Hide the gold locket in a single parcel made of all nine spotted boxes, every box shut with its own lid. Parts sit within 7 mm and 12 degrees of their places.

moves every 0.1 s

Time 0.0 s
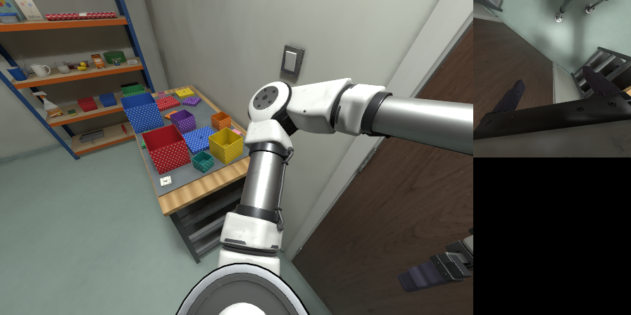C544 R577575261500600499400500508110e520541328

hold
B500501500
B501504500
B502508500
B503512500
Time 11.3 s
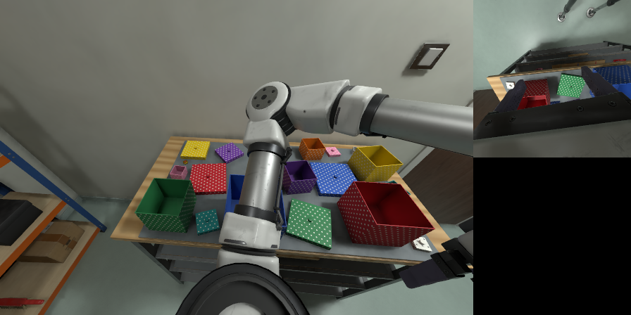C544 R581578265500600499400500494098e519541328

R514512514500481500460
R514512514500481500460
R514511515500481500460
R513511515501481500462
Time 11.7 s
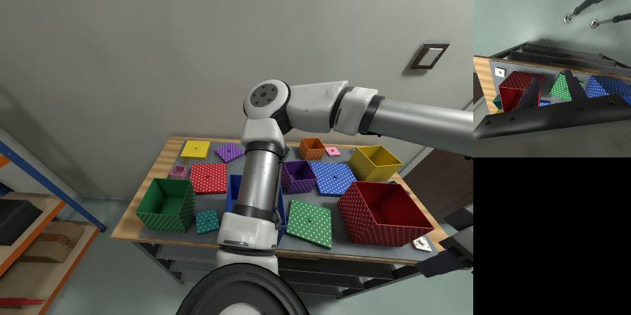C544 R586583271499600499406499467040e518540328

R514512514501480499500
R514512514501480499500e503506502
R514512514500481500500e507514505
R514512515500481500500e506512504
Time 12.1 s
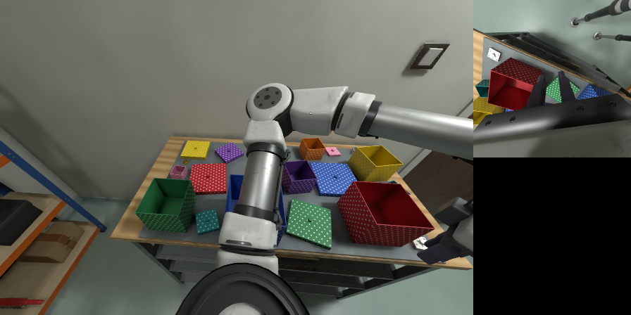C544 R592588277500600500419500442024e519542329

R514512514500481500500
R514512514500481500500
R514511514500481499500
R514511515501481499500
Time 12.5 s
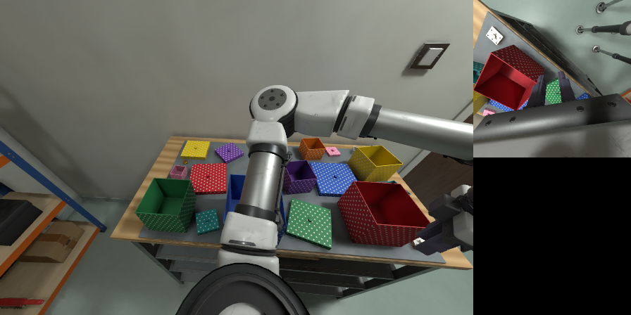C544 R598592283500600499438500422024e520543329

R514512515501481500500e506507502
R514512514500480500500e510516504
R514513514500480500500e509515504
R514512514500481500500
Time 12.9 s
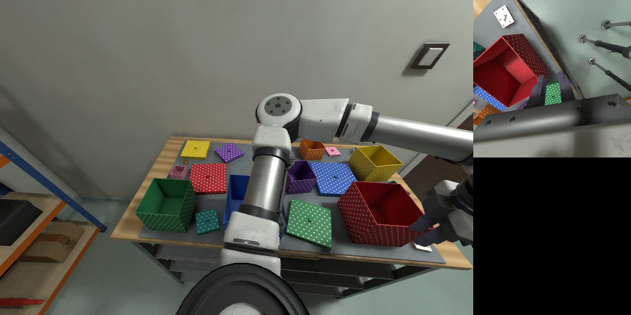C544 R604598289500600500462500408024e523548330

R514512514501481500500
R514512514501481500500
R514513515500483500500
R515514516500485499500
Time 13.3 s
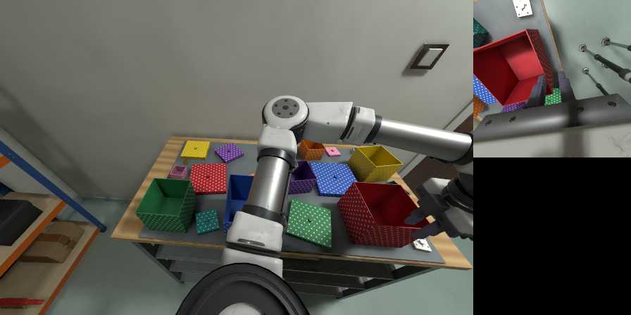C544 R610603295500600500487500401024e526548329

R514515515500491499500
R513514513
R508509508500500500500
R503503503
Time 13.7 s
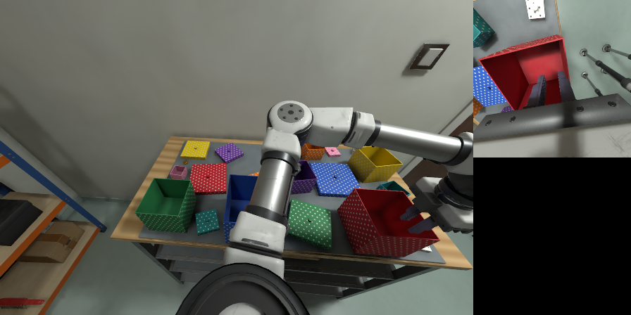C544 R614607300500600500492500400024e529551329

hold
hold
R496497494
R492494488
R490498486
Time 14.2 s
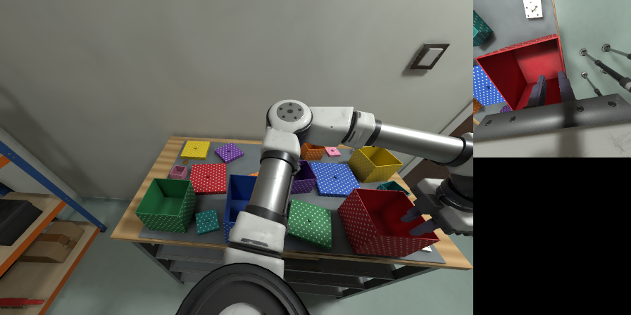C544 R613606297500600500492500400024e528550329

R492504489
R495505494
hold
R500500499
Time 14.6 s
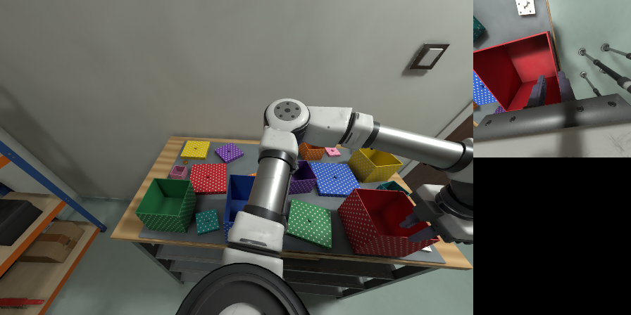C544 R610607294500600500492500400024e527550330

hold
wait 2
R501502499
R501504499501499500500
R501508499
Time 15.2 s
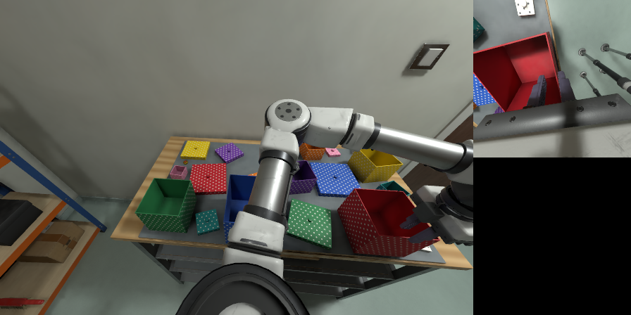C544 R611608294500600500492500400024e528550330

R500511499500500500500
R500512500
R500510501500500500476
R500506500
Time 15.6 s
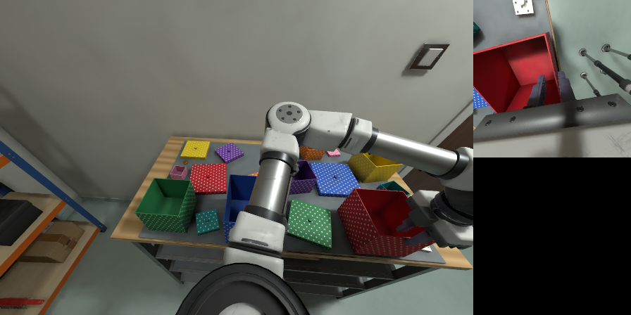C544 R611612294500600500492500400024e528552330

R500503500
hold
R500501500
hold
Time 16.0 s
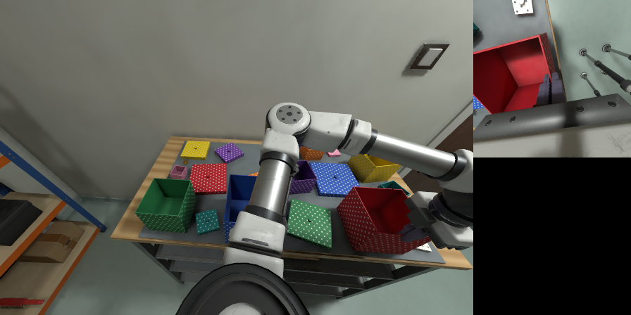C544 R611613294500600500492500400002e528553330

hold
hold
hold
R499486501
R497471501500499500500
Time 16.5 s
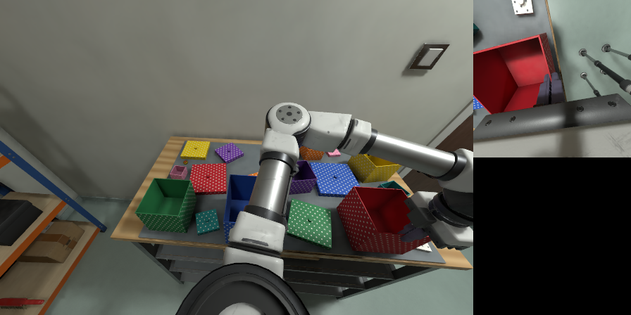C544 R610612294500600500493500400002e528552330

R490458504500495500500
R481454506500491500500
R474456509501486500500e472479498
R472460509501482500500e473492502
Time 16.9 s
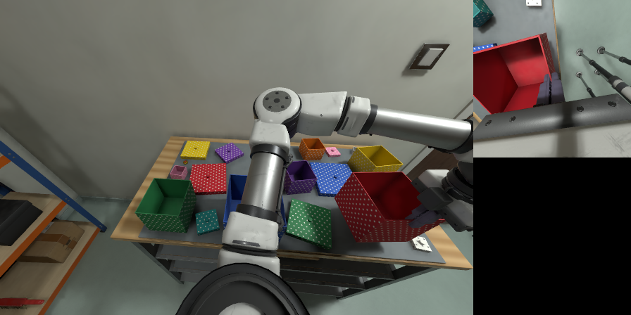C544 R604594296500600500505500400002e520543329

R471464509500481500500e473495503
R471466510500481500500e471489500
R470468510500480500500
R470470509500480500500
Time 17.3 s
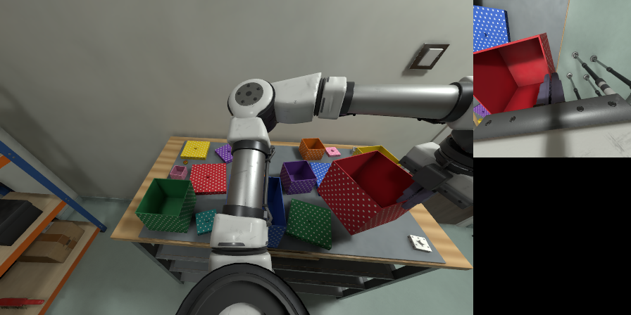C544 R592580300500600500532500405002e508539329

R470475509501481500500
R470480509501481500500
R470485509500481500500
R470489510500481501500e472502498
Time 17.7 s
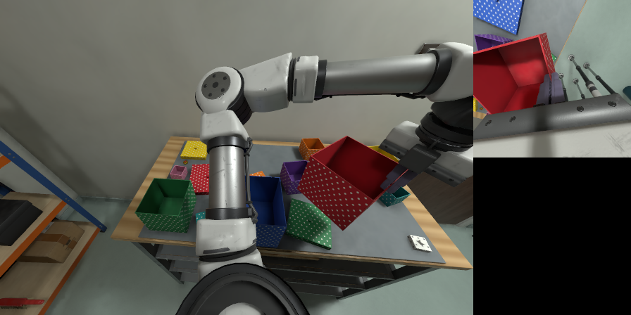C544 R579572303501600500557500418002e494534326

R471493510500481501500e475511502
R471496510500480500500e473508499
R470498509500480500500e468501494
R470499509501481500500e467498490
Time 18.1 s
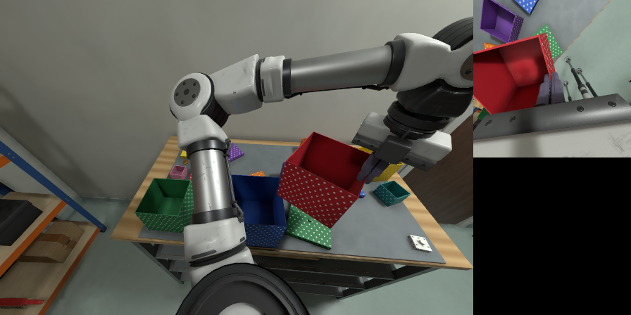C544 R567570307501600500578499437002e482537325

R470499509501481501500
R471499510500481501500
R470499509500481500500
R470500509500481500500
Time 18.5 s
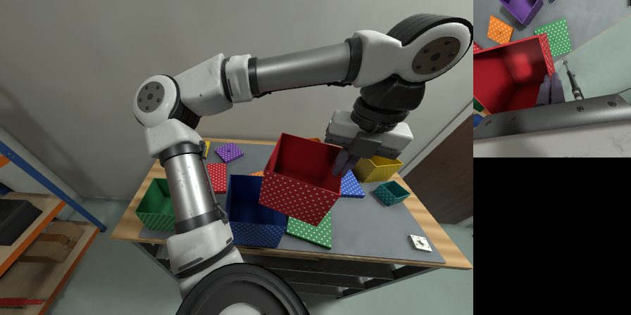C544 R555569311500600500592500460002e468536320

R470500509500481500500
R470500509500481501500
R468501510500483501500
R467502510500487501500e471509485
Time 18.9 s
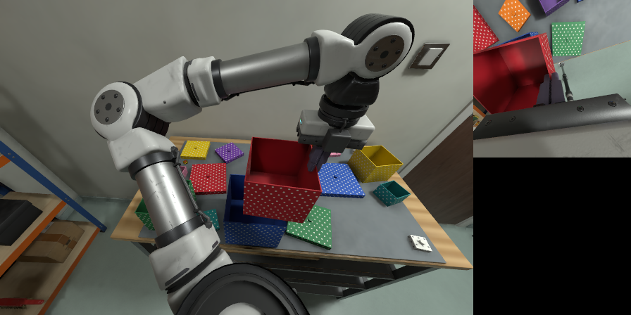C544 R543570315500600500599500486002e455536313

R471505509500493500500e475512488
R477507507e479507487
R487505504e488499489
hold
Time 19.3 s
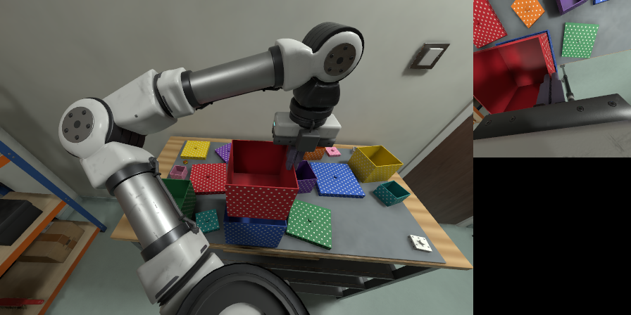C544 R533572318501600500600499492002e447540308

hold
hold
R499503499
R499508498501500501500
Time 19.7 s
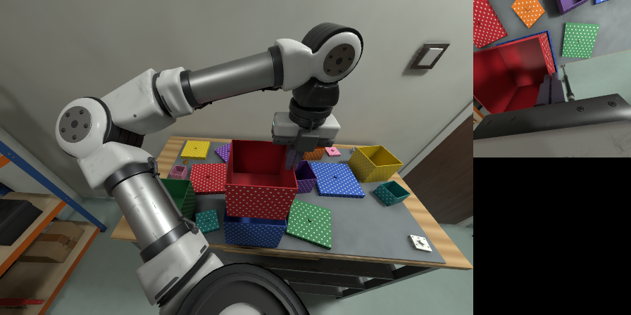C544 R533572318501600500600499492002e446539307

R499517499
R500526500
R499534500
R498539500
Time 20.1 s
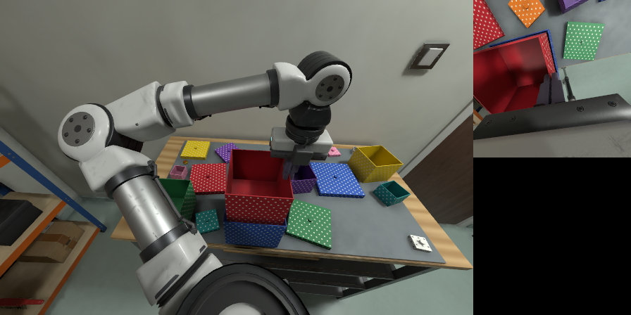C544 R533582318500600501600500492002e445543308

R498541500
R498541500e494520505
R498537500
R498533500
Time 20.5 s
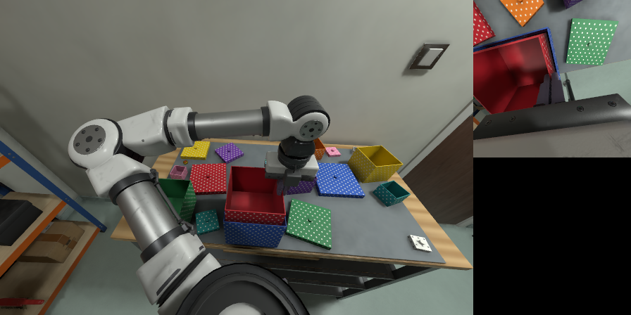C544 R532599318500600500600500492002e442551310

R499526500
R500521499
R500518499
R500516500
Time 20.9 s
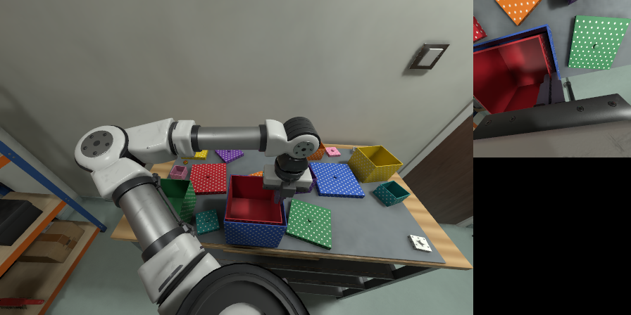C544 R532609318500600500600500492002e442555310

R500510500
R500506500500500500510
R500502500500500500506
R500500500
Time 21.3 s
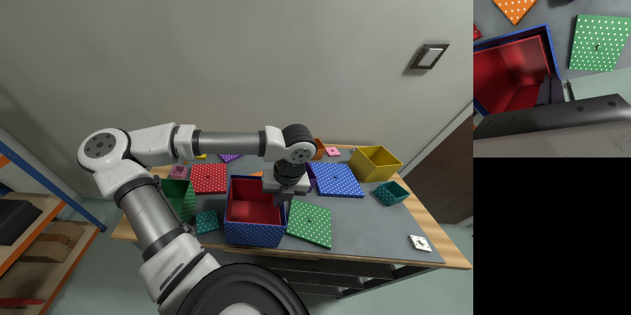C544 R532612318500600500600500492002e441556311

hold
hold
hold
hold
hold
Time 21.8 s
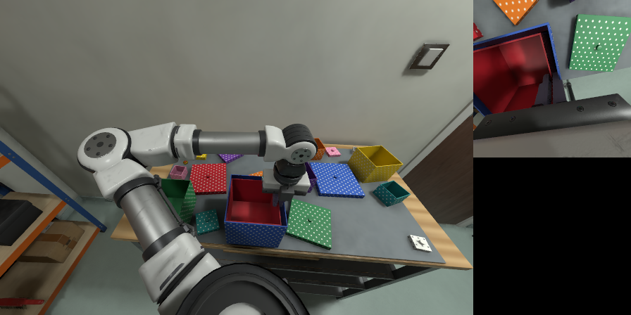C544 R532612318500600500600500492005e442556311

R500492500
R498485500
R491486501
R484494502
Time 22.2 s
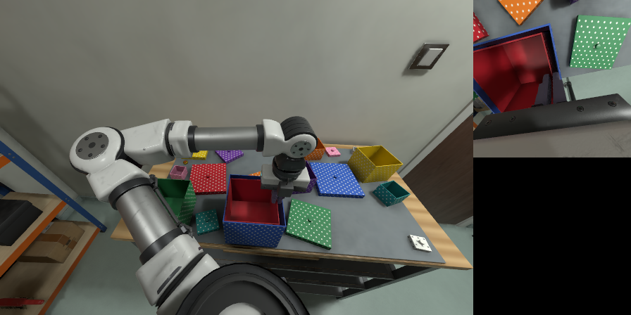C544 R529608318500600501600500492006e440554309

R485505501
R493515500
R501516499
R504516499
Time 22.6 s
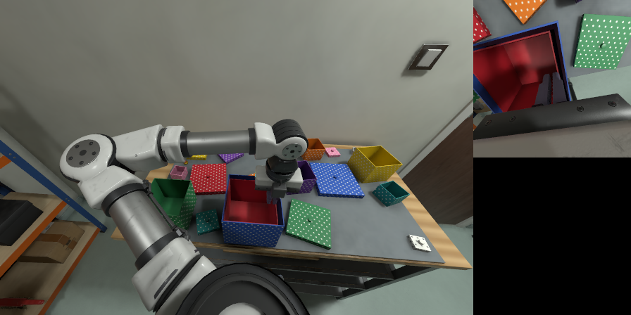C544 R527610318501600501600499492005e437556307

R507515499
R508506500
R505500499
R503499500
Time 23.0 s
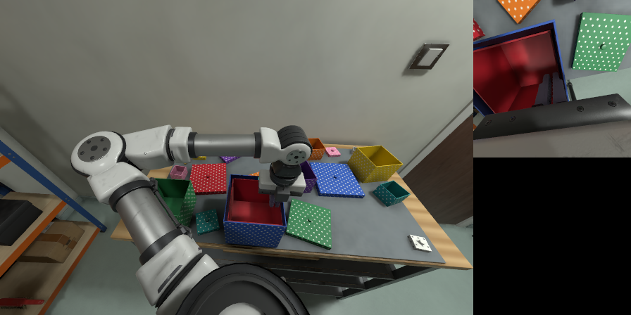C544 R529613318500600500600500492005e439557309

hold
hold
hold
R500486500
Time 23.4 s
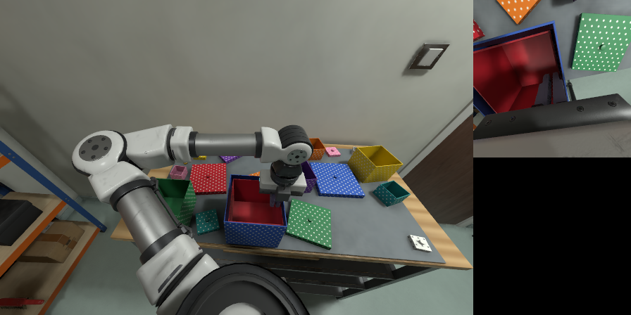C544 R530613318500600500600500492006e440556309

R499471500e501491497
R497457502e500487495
R493454506500500500527
R480463516
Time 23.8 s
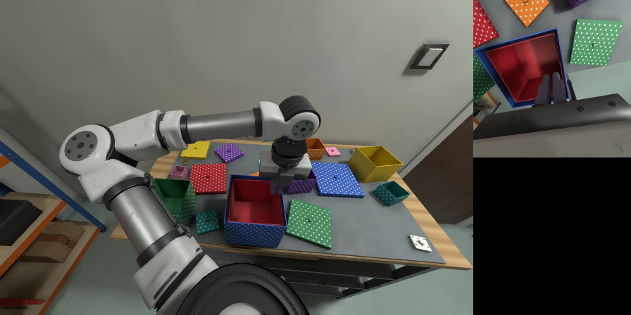C544 R528596320500600501600500492006e440552307

R467477526499500500500
R459490533e478498472
R457497535e480497472
R456500535e483505478
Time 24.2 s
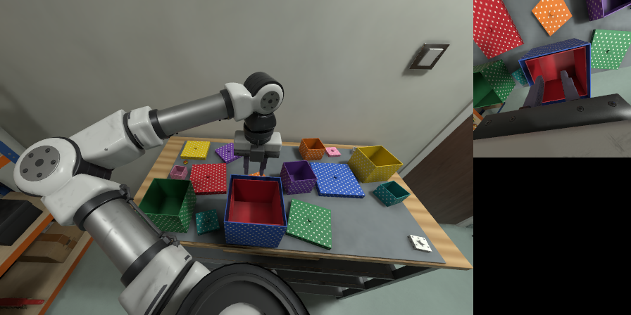C544 R511592333500600500600500492033e432551297

R456500536500500501500e487502481
R456501536e490495481
R456502535e492497485
R457508535
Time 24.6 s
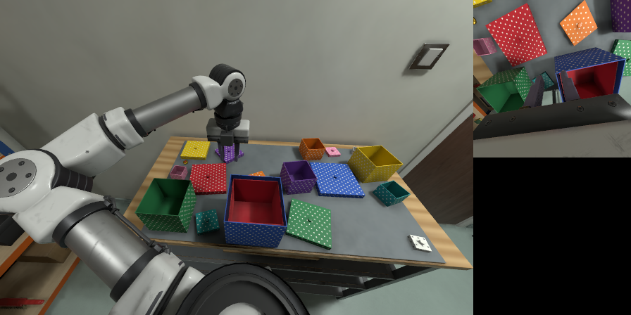C544 R493592348500600500600500492033e427551290

R458514535
R460520534
R461523532500500500500
R462525532
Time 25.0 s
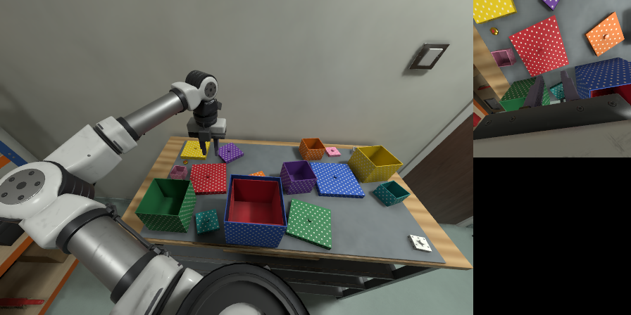C544 R477600361500600500600500492033e425557289

R462526532
R462526532
R462526532
R463526533
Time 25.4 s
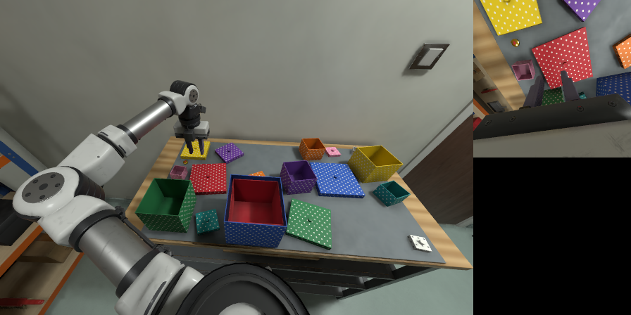C544 R460610375501600500600499492033e425563292

R463527533
R463527532500500501500
R465529530
R472534526
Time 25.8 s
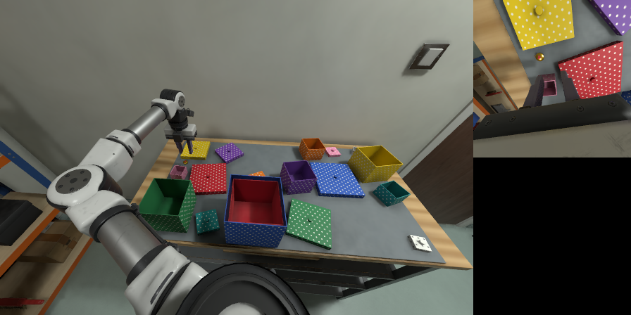C544 R445621387500600500600500492033e428569298

R480539519500501500500
R488535512
R495527506
R499514503
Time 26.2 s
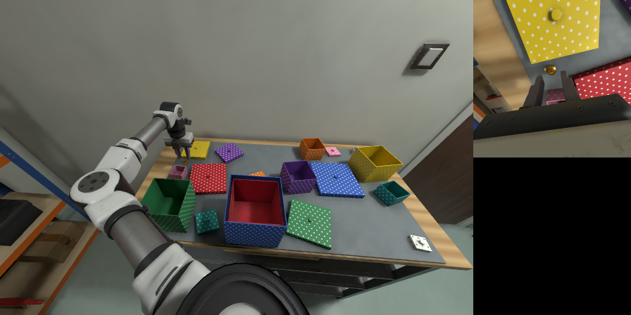C544 R440634392500600500600500491033e430576302

hold
hold
R500500500
R500501500
R498505499
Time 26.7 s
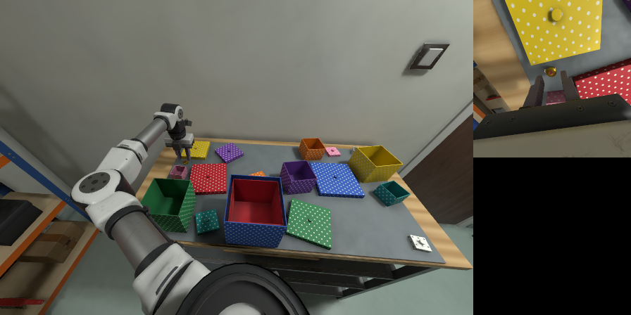C544 R440634392500600500600500491033e430577302

R497510498
R498513498
R500513499
R500511500
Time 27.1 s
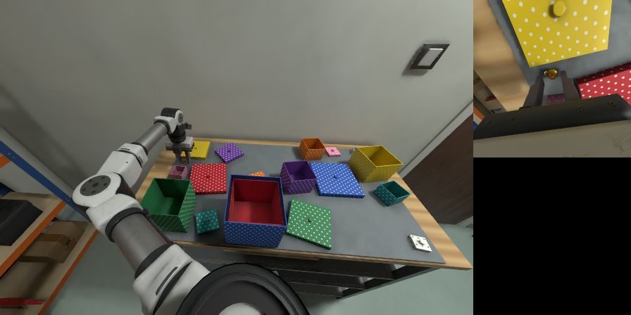C544 R440639391500600500600500491033e430579302

R500510501500500500468
R500507501
hold
hold
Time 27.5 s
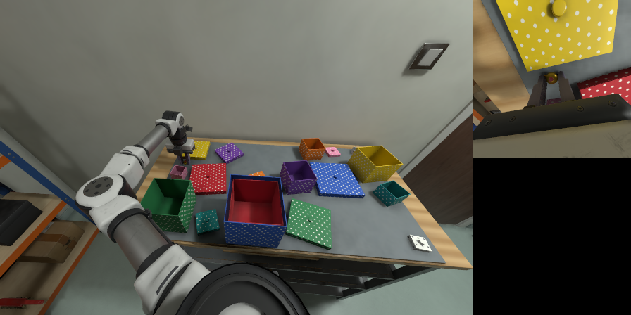C544 R440642392500600500600500491021e430580302

hold
hold
hold
R500487500
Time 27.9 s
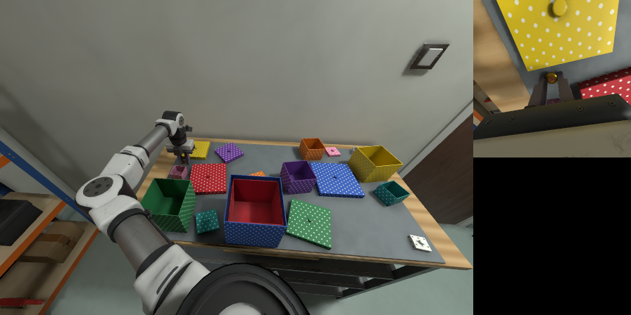C544 R439642392500600500600500491021e430580302

R504472500
R518465501500501500500
R535470502500502500500
R549482503500504500500e509493511
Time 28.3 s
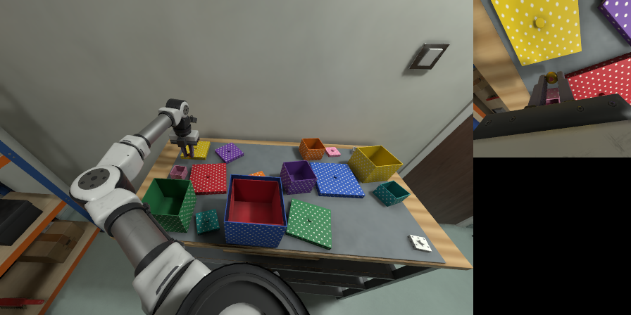C544 R449629392500600500599500489021e431574303

R556492503500505500500e511500513
R559498503500506500500
R559499503500505500500
R559500503500505500500
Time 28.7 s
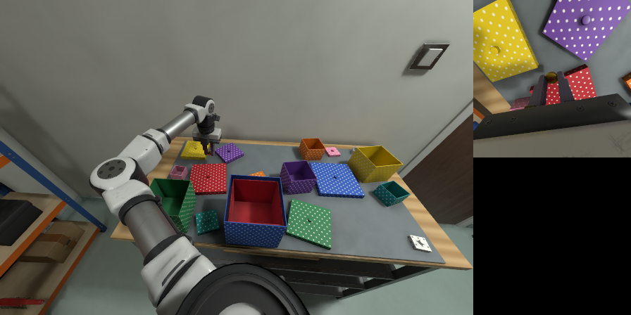C544 R473628393500600500598500482021e436574309

R557499503500505500500
R549499503
R538499502
R521500501
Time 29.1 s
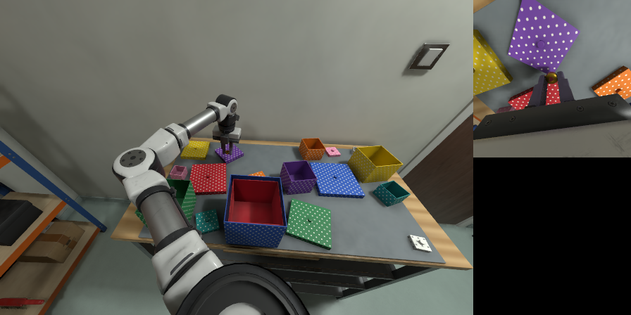C544 R492628394499600500598501478021e444573317

R507500500500501499500
hold
hold
hold
B501497500
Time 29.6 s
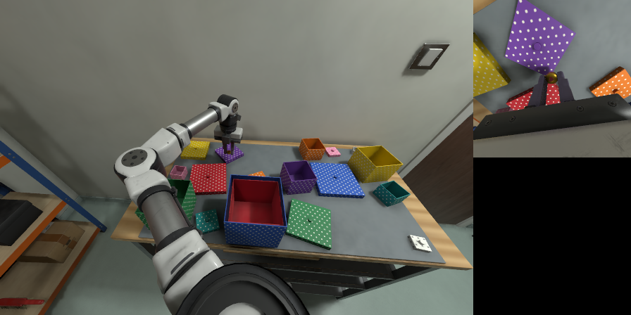C544 R492628394500600500597500477021e445573317

B502492500
B504485500
B505478500
B507473499
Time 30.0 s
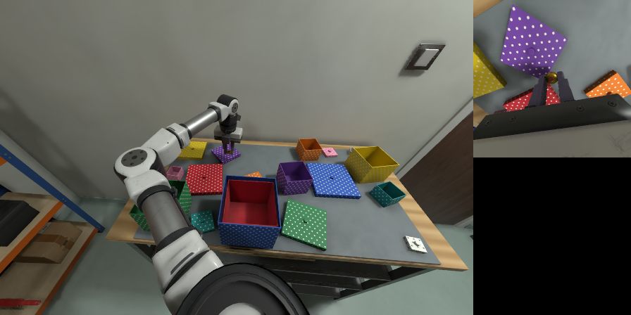C544 R492628394500600500597500477021e445573317

B508468499
B509464500
B510460500
B511458500
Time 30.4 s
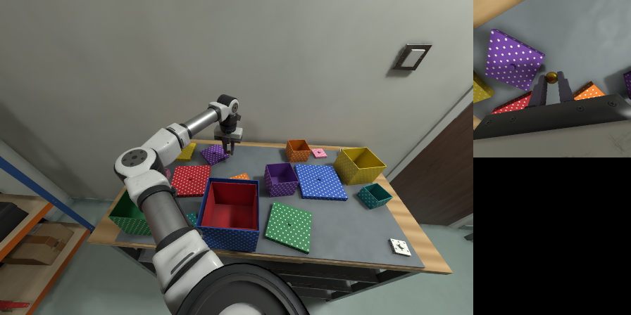C544 R492628394500600500597500477021e445573317

B511457499
B511456499
B511456499
B510458500
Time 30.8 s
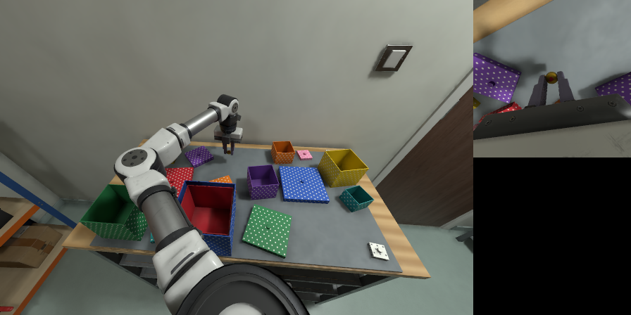C544 R492628394500600500597500477021e445573317

B510460500
B509464500
B508467500
B507472499
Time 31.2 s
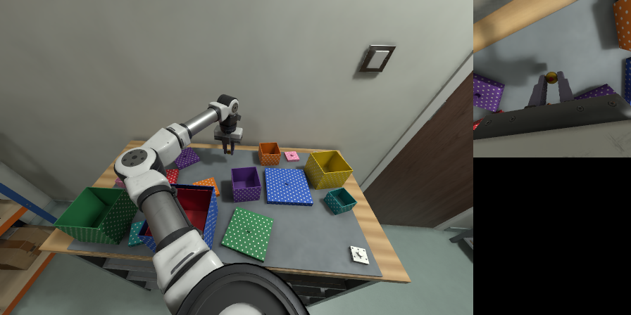C544 R492628394500600500597500477021e445573317

B506478499
B504484500
B502490500
hold
